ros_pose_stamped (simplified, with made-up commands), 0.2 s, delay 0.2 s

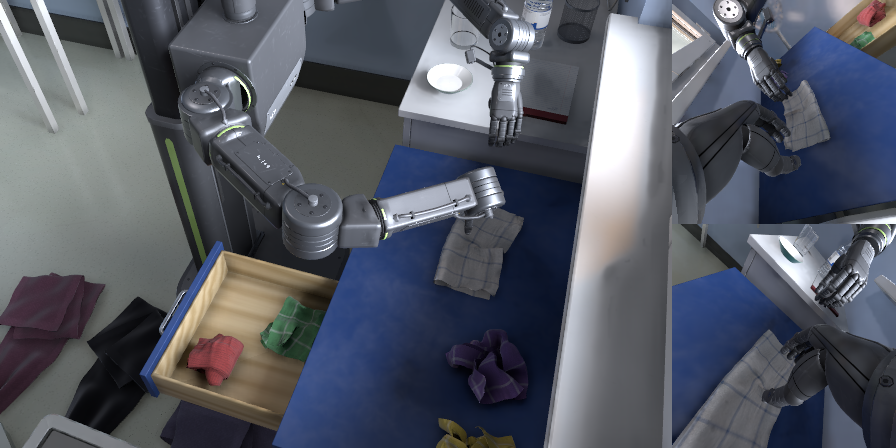R 561 -114 216, 0 -1 -100, 3 100 -1, 56, tips 13 5 104, 18 73 105, 3 73 106, -11 73 103, -23 74 92. L 562 80 261, 1 -5 -100, -20 98 -5, 29, tips 13 -19 104, 18 -60 105, 3 -61 105, -11 -60 102, -24 -62 92. Base. Camera 606 -992 1217, -23 60 -77, 95 32 -3
right_pose: {position: {x: 0.5613, y: -0.1143, z: 0.2161}, orientation: {x: -0.015, y: -1.000, z: 0.003, w: 0.001}}
right_gripper: {position: 0.0556}
right_thumb: {thumb_x: 0.0127, thumb_y: 0.0051, thumb_z: 0.1043}
right_index: {index_x: 0.0176, index_y: 0.0732, index_z: 0.1054}
right_middle: {middle_x: 0.0034, middle_y: 0.0732, middle_z: 0.1056}
right_ring: {ring_x: -0.0105, ring_y: 0.0734, ring_z: 0.1026}
right_little: {little_x: -0.0228, little_y: 0.0743, little_z: 0.0919}
left_pose: {position: {x: 0.5617, y: 0.0804, z: 0.2606}, orientation: {x: -0.101, y: 0.994, z: -0.027, w: 0.002}}
left_gripper: {position: 0.0291}
left_thumb: {thumb_x: 0.0126, thumb_y: -0.0186, thumb_z: 0.1043}
left_index: {index_x: 0.0177, index_y: -0.0600, index_z: 0.1051}
left_middle: {middle_x: 0.0032, middle_y: -0.0605, middle_z: 0.1048}
left_ring: {ring_x: -0.0106, ring_y: -0.0602, ring_z: 0.1023}
left_little: {little_x: -0.0236, little_y: -0.0619, little_z: 0.0921}
base: {forward: 0.0000, left: 0.0000, turn_left: 0.000}

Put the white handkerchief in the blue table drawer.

right_pose: {position: {x: 0.5645, y: -0.1028, z: 0.1734}, orientation: {x: -0.025, y: -1.000, z: 0.000, w: -0.001}}
right_gripper: {position: 0.0564}
right_thumb: {thumb_x: 0.0129, thumb_y: 0.0046, thumb_z: 0.1042}
right_index: {index_x: 0.0175, index_y: 0.0738, index_z: 0.1052}
right_middle: {middle_x: 0.0033, middle_y: 0.0742, middle_z: 0.1056}
right_ring: {ring_x: -0.0104, ring_y: 0.0738, ring_z: 0.1025}
right_little: {little_x: -0.0226, little_y: 0.0761, little_z: 0.0909}
left_pose: {position: {x: 0.5616, y: 0.0805, z: 0.2605}, orientation: {x: -0.101, y: 0.994, z: -0.027, w: 0.002}}
left_thumb: {thumb_x: 0.0126, thumb_y: -0.0178, thumb_z: 0.1043}
left_index: {index_x: 0.0178, index_y: -0.0607, index_z: 0.1049}
left_middle: {middle_x: 0.0033, middle_y: -0.0608, middle_z: 0.1048}
left_ring: {ring_x: -0.0109, ring_y: -0.0600, ring_z: 0.1025}
left_little: {little_x: -0.0237, little_y: -0.0615, little_z: 0.0925}
base: {forward: -0.0002, left: -0.0001, turn_left: 0.000}
